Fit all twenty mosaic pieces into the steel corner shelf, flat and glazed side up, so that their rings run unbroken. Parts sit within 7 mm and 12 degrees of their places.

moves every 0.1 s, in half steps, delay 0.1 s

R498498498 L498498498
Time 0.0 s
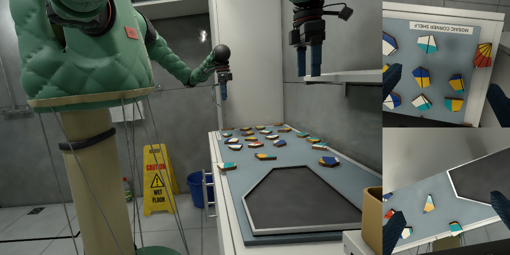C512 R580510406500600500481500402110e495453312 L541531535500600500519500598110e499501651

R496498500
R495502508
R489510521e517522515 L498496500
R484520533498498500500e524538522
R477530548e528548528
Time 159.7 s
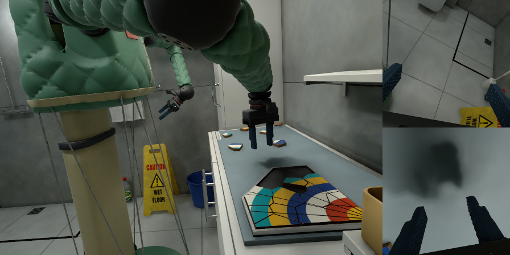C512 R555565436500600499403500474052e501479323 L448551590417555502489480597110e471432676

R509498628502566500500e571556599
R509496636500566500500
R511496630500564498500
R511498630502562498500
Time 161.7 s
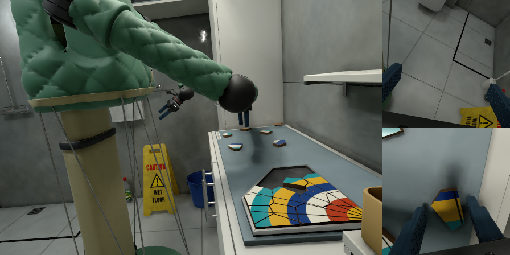C512 R565570542500600499474501596052e532517421 L448551590417555502489480597110e471433676

hold
R498496498
R498496496
hold
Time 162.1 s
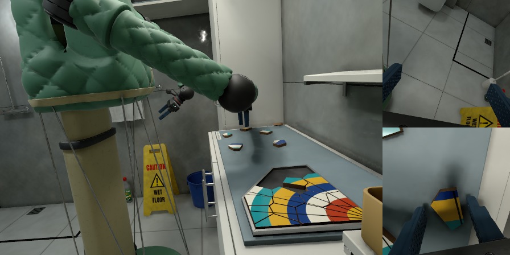C512 R565570543500600499474501596052e532516421 L448551591417555502489480597110e471433676

hold
R498496498
hold
R498500498
R496508498502500500500
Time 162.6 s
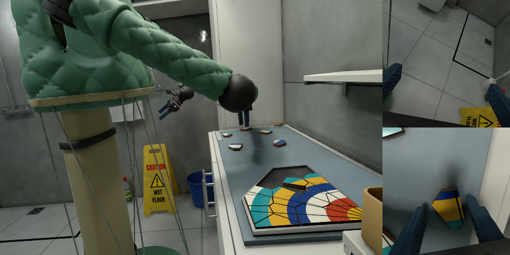C512 R565570542500600499474501596052e532516420 L448551590417555502489480597110e471433676

R496514498
R496514496
R498512498
R498508498
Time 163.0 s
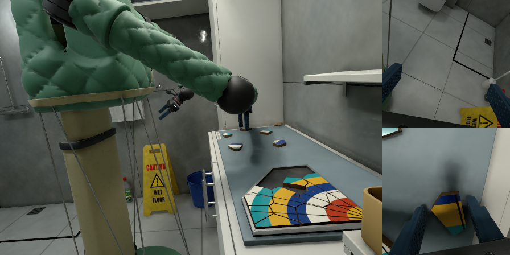C512 R565573542500600500474500596052e531518420 L448551590417555502489480597110e471433676

hold
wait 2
R498498498500500500477
hold
hold
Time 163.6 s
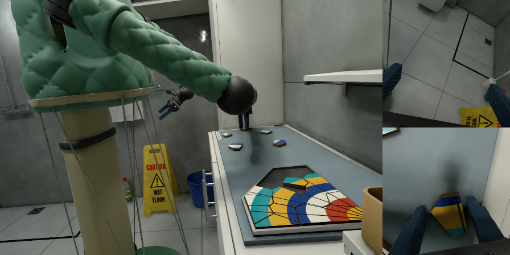C512 R565574542500600500474500596052e530518420 L448551590417555502489480597110e471433676

hold
hold
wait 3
R498478498
R497458492500496500500
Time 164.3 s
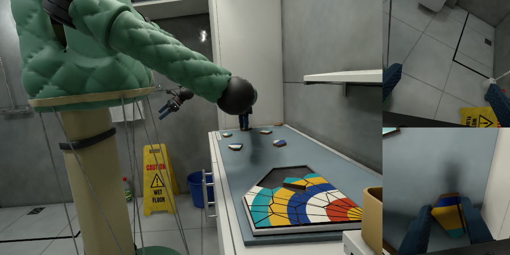C512 R565574542500600500474500596038e530518420 L448551590417555502489480597110e471433676

R495442462500488500500
R495440424500480500500
R495458390500472500500
R493480370500466500500
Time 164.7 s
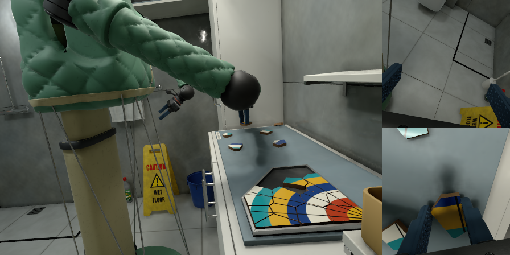C512 R565564534500600500466500594038e533513411 L448551591417555502489480597110e471433676

R491494360500462500500e484480377
R491498360500460500500
R491498358498456500500
R491498362498454502500
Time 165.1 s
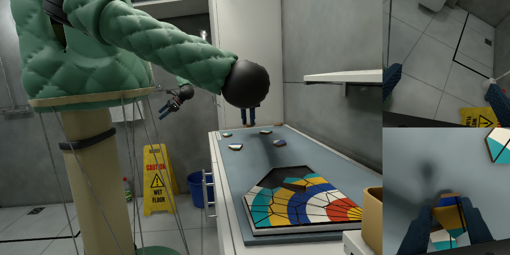C512 R563562506501600501442500581038e530508384 L448551590417555502489480597110e471433676

R491498360500454502500
R493498358500452500500
R493498358500452500500
R493496362500452500500
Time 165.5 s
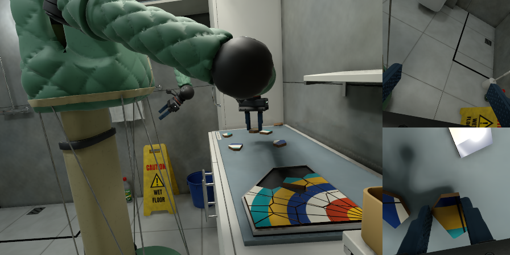C512 R562562476500600500417500556038e521499356 L448551590417555502489480597110e471433676

R491498362500450500500
R491498358498450500500
R493496362498452500500
R493498358500450500500
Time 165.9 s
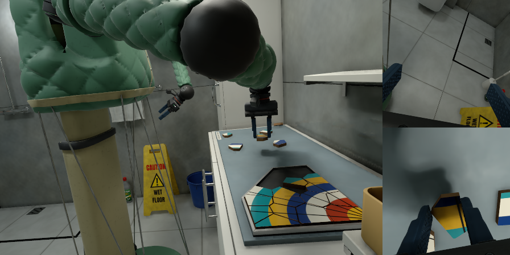C512 R560562447500600500403500523038e508489333 L448551590417555502489480597110e471432676

R491498362500452500500
R491496364500454500500
R491498362500456500500e425450435
R493498360498458500500
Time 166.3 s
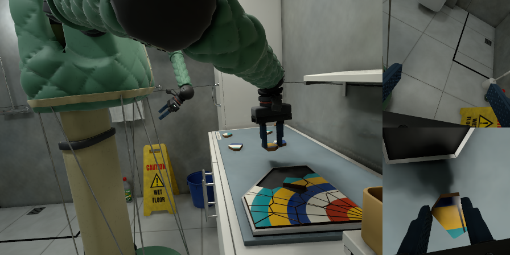C512 R559562417500600500401500487038e490478315 L448551590417555502489480597110e471432676

R493496362498462500500
R491500360498464502500
R491506368500468500500
R494512382500472500500
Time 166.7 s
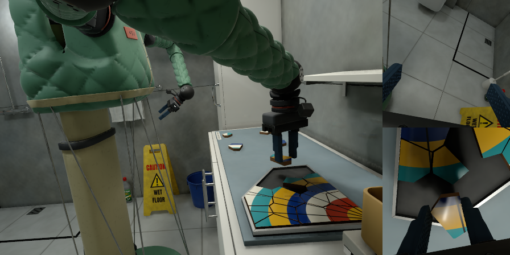C512 R558562388500600500409500459038e472469303 L448551590417555502489480597110e471432676

R495524420500482500500e469490486
R495532462498492500500e498502500
R499522490
hold
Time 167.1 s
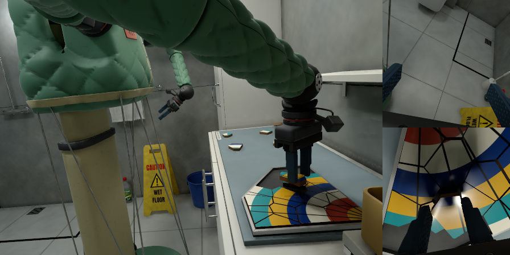C512 R557567370500600500415500447038e464466299 L448551590417555502489480597110e471432676

R498498500
hold
hold
R496498500502500500500
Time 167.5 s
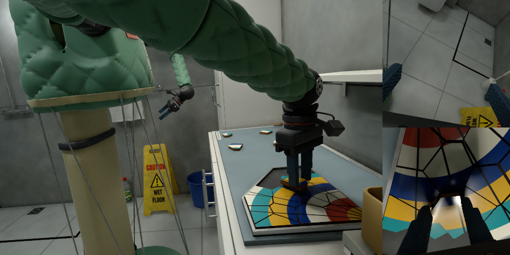C512 R557569370500600499415499447038e464467299 L448551590417555502489480597110e471432676

R498500500
R498506500502498498500
R498510500
R498512500
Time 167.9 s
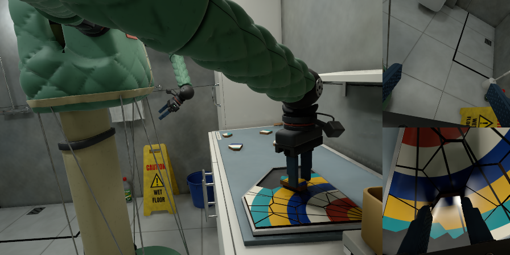C512 R557569370500600500416500446038e463467299 L448551590417555502489480597110e471432676

R498510500
R496506498
R498502498
R498500500
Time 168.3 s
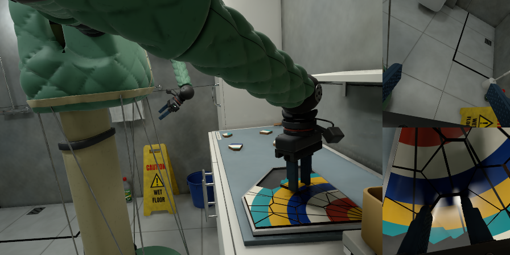C512 R557572370500600500416501446038e464468299 L448551590417555502489480597110e471432676

hold
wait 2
R498498498500500500510
R498498498500500500505
hold
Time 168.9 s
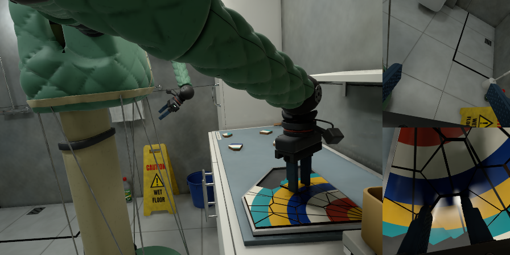C512 R557572370500600500416501446038e464468299 L448551590417555502489480597110e471432676

hold
hold
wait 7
R498482502500500500517
R501464512
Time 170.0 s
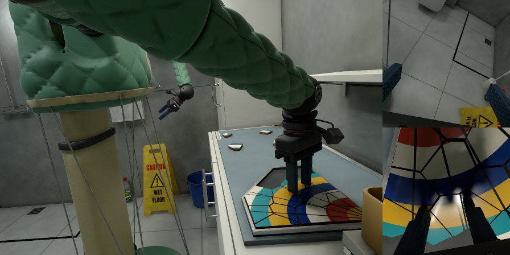C512 R557572370500600500416501446043e464468299 L448551590417555502489480597110e471432676

R513462549502504498500
R526470588502510498500
R536482618502512498500e589522542
R539490628504514498500e596528552
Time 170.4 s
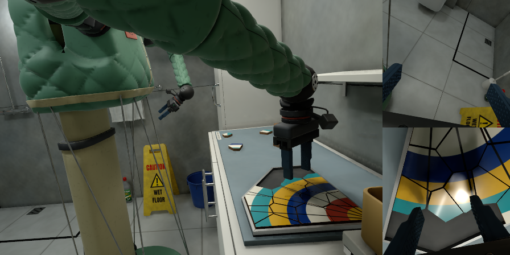C512 R560566380501600501414502449060e469469301 L448551590417555502489480597110e471432676

R539496628504516498500e594534558
R539496630506518496500e592536564
R537496630506518496500
R537494630506520498500
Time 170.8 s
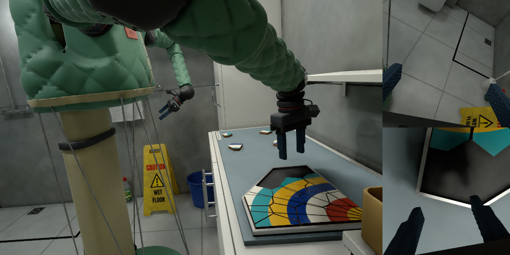C512 R569565408503600503409504459060e489475313 L449551590416555502489480597110e471432676

R539496632506520498500
R539496632508520495500
R539496632508522495500e580534589
R541494630508522495500
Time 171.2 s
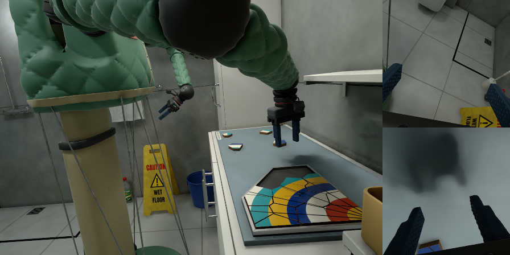C512 R577565436506600507404507473060e506483329 L448551590417555502489480597110e471432676

R541494630508522497500
R539496630508522497500
R537496628508520497500
R537494630508520497500
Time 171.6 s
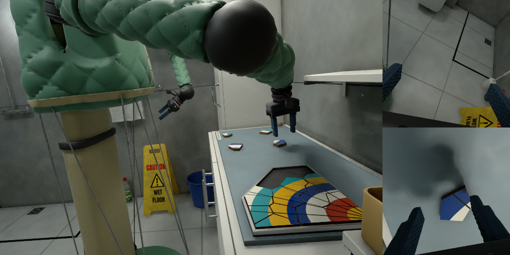C512 R587564464509599511401510490060e521490349 L448551590417555502489480597110e471432676

R539494628508522497500
R539496628508522497500
R539496628508520497500
R539494628508518497500
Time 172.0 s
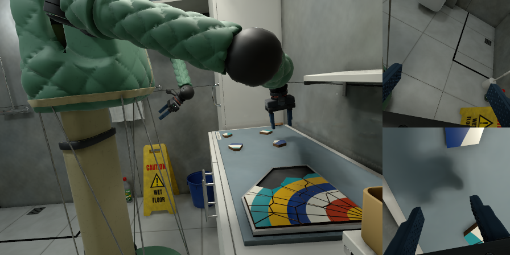C512 R595564492511598514401511507060e532496372 L448551590417555502489480597110e471433676

R539494630508518497500
R539494630508518497500
R539494628506516498500
R538494626506514498500
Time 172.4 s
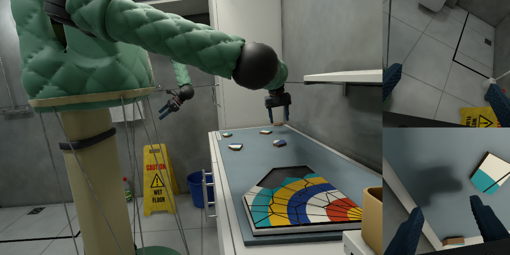C512 R604564521514597518403510521060e539499398 L448551590417555502489480597110e471433676

R538496624506514498500
R533500610506512498500
R523506579504508498500
R513512541
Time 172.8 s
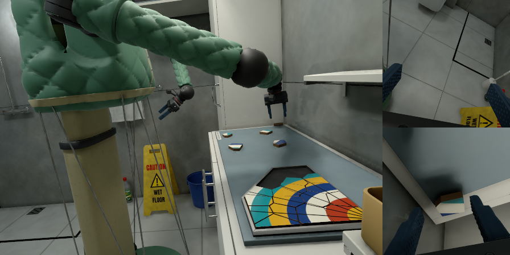C512 R612564547516597520405509531060e542498425 L448551591417555502489480597110e471433676

R505510514
hold
hold
hold
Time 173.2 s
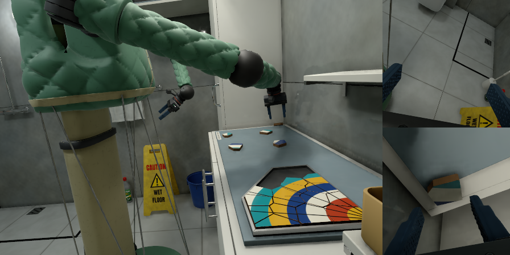C512 R614566553517596520406510532060e542499432 L448551590417555502489480597110e471433676

R498512498502500502500
R500526498504500504500
R500532496
R500526496502500500500
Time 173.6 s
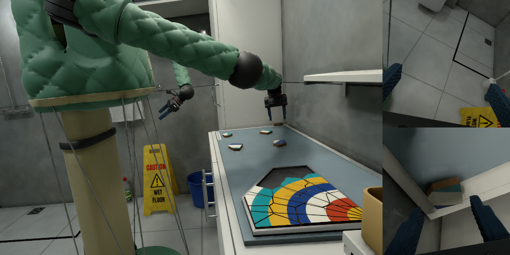C512 R614569553516596522406508532060e541500432 L448551590417555502489480597110e471433676

R500518496
R498512498
hold
R498498498
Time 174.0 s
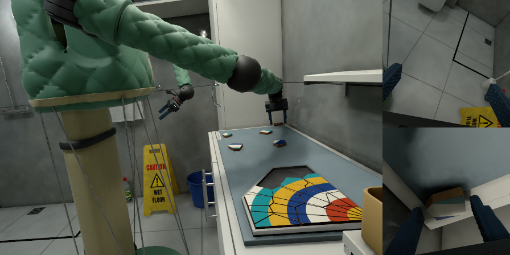C512 R615574553516596522406508533060e540502433 L448551590417555502489480597110e471433676

hold
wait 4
R496494498
hold
hold
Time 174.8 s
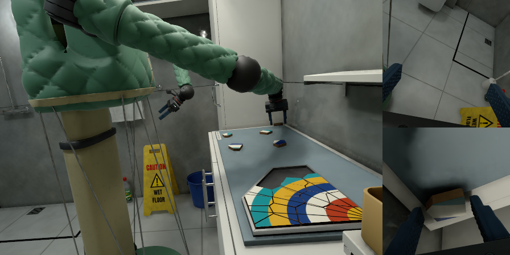C512 R615574553516596522406508533060e540502433 L448551590417555502489480597110e471433676

hold
R498496498500500500477
hold
hold
hold
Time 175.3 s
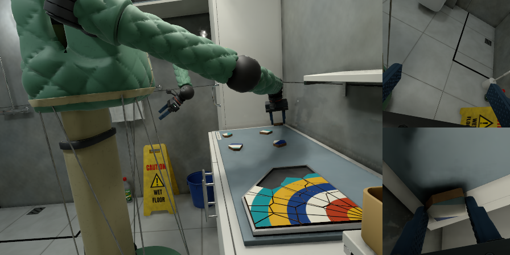C512 R615574552516596522406508533047e540502433 L448551590417555502489480597110e471433676

hold
hold
R496478498
R494460494500498500500
R484444471500494502500
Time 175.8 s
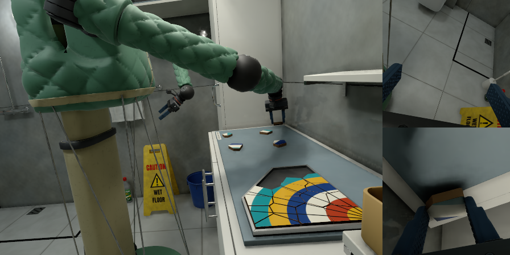C512 R615572552516596522406508532047e540502432 L448551590417555502489480597110e471433676

R468438440500488502500
R454454407500484504500e498500406
R442478390500480506500
R436494382501478508500
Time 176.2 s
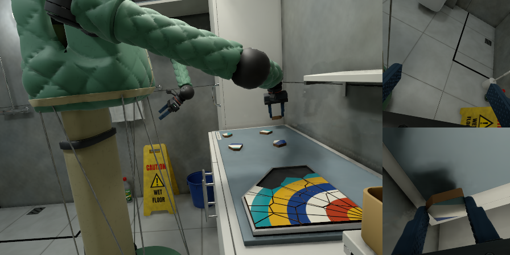C512 R607562538512596524403506523047e541499417 L448551590417555502489480597110e471433676

R436498382503476508500
R434500378503474508500
R434498378503474508500
R434498380503472508500
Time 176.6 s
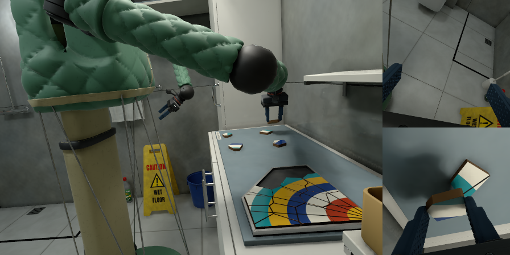C512 R594562513503596526400502506047e536501389 L448551590417555502489480597110e471433676

R436498380503472508500
R436498380505470508500
R436498376507470508500
R440498376507470508500
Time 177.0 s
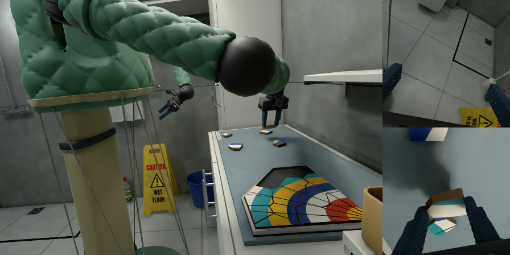C512 R581562488493596529401497485047e526500364 L448551590417555502489480597110e471433676

R446496375507470508500
R451496371509470507500
R455498369511470507500
R459498368511472507500
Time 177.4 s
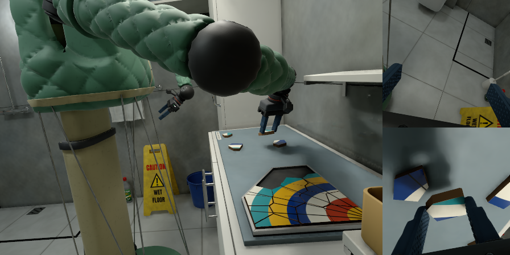C512 R570561462482593531407494464047e512496342 L448551590417555502489480597110e471432676

R461498366510472505500
R465498368510472505500
R465498368510474505500
R463496368510476505500
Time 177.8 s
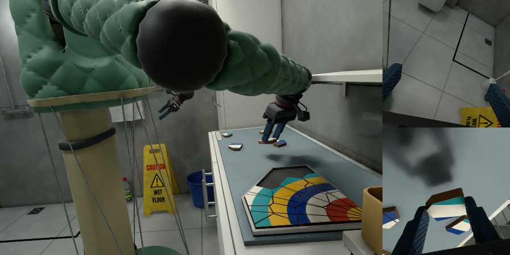C512 R562561434472590534416494445047e496492325 L448551590417555502489480597110e471432676

R463496370510478503500
R465498372510478503500
R465500370510480503500
R468506378508484503500
